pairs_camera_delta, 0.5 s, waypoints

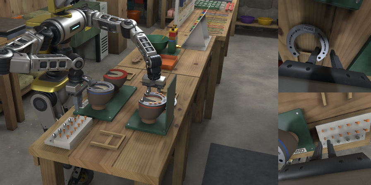R -269 59 1433, -2 90 44, -32 42 -85, 17. L 76 23 1670, 1 83 55, -94 -19 30, 38. Base. Camera 1653, 2 -90 -44

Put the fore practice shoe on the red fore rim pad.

L: position x=+0 y=+7 z=+5 rotation rx=+0.0 ry=+0.1 rz=+0.0 | base forward=+0 left=+0 turn_left=+0.0
